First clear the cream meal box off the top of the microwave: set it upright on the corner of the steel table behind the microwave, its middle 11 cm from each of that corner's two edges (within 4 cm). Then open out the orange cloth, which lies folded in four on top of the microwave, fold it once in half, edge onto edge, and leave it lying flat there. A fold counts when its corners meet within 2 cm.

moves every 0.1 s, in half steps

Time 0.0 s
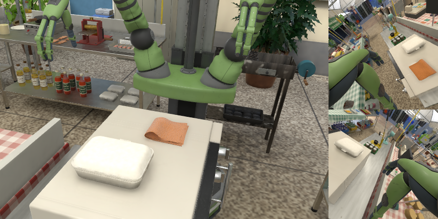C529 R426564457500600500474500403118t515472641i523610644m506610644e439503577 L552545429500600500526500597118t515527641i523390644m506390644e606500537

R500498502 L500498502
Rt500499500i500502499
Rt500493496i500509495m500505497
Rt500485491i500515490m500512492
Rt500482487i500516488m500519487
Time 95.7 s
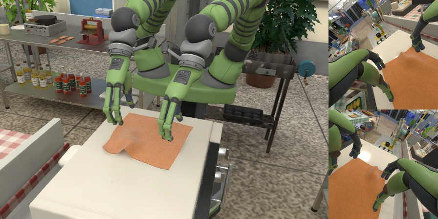C529 R476596423509600499470502405080t515493644i523588644m506589644e506523539 L511595407501600502538498593080t515507644i523412644m506412644e578521505

R472494488507502525500e538552469 L501500510498502500500
R483496494504500516500e521534479
hold
L500498502500500500500
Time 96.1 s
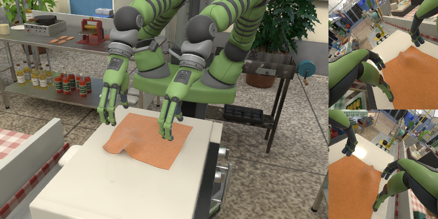C529 R473595422500600502469502405080t515493644i523588644m506589644e511529535 L511595408501600501539498592080t515507644i523412644m506412644e579521505

hold
L498498502
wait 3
L499496504
hold
hold
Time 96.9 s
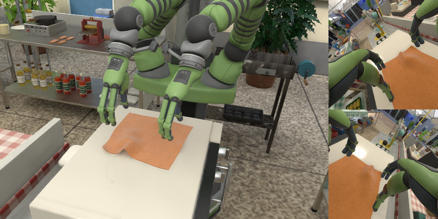C529 R473595422500600502469502405080t515493644i523588644m506589644e512530535 L511595408500600502539498592080t515507644i523412644m506412644e578521505

R495502493502492500500e490514483 L495506497502498498500
R492508483504484499500e478522471 L494518487506496497500
R486518470506472499500e454528456 L491530477510496497500
R480526460508462499500 L490536473512496496500
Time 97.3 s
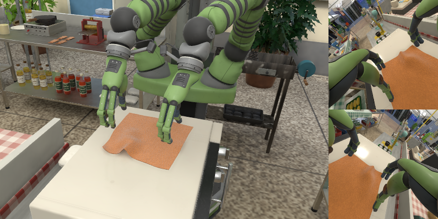C529 R472596419500600504476503403080t515493644i523588644m506589644e509532532 L510598406502600504537495593080t515507644i523412644m506412644e576524503

R480526456510456497500 L491534479509496495500
R480526458508456497500 L494530487
R484526468506464497500 L495526495504498497500
R487530478504474497500 L498524498
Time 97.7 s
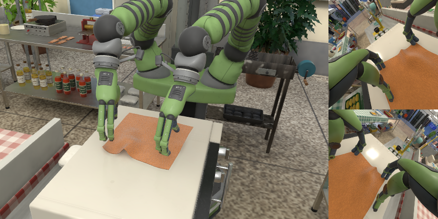C529 R469601412500600509500509400080t515493644i523588644m506589644e496537524 L509603403504600509535490593080t515507644i523412644m506412644e573529499

R492532487 L500522500
R495534495502494500500 L500520502
R490524503500498500500
R483512510 L501506504
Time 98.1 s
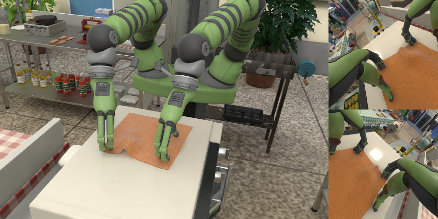C529 R468607411499599510507510401080t515493644i523588644m506589644e492541521 L509607403504599509535490593080t515507644i523412643m506412644e572531498

R474504516
R470500516
R478486515 L501494504
R488468516502504500500 L501486504
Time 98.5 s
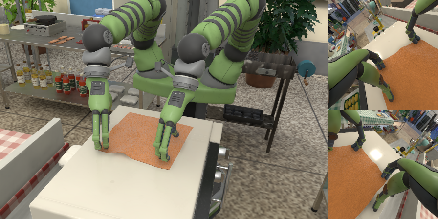C529 R464607412500600509507509401080t515493644i523589644m506589644e491539522 L509607403504600509535490593080t515507644i523412643m506412644e572530498

R507456521498512500500 L501474506
R522454529496524501500 L501464510
R533466536492532501500 L505460520496500503500
R536476540490538501500 L509460525492502503500
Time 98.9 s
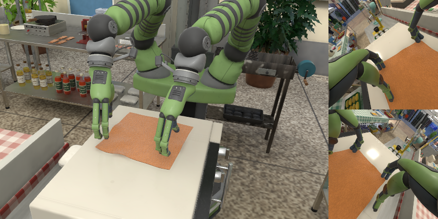C529 R466600416501600508497508400080t515493644i523588644m506589644e497534526 L509602404503600509535490593080t515507644i523412643m506411644e573529499

R535484538490538501500 L510468529488502504500
R533486536492536501500 L510476531488502504500
R526490529494530503500 L508486527490502503500
R519492522496522503500 L507490523
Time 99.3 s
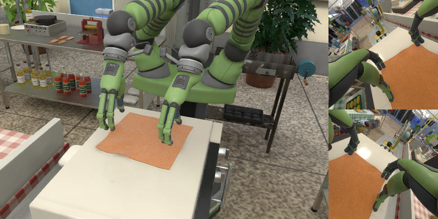C529 R472598421501600502476503403080t515493644i523588644m506589644e510531533 L511598408501600503536497593080t515507644i523412643m506411644e577521505

L504494514496500503500
R503496508498506500500
L501498504
hold
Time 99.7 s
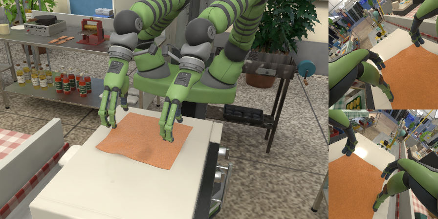C529 R473598422500600501471501404080t515493644i523588644m506589644e514531535 L511598409500600501536499593080t515507644i523412643m506411644e578519507

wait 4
L500498502
hold
hold
R503518504 L500516502500502498500
R503534504 L500534500
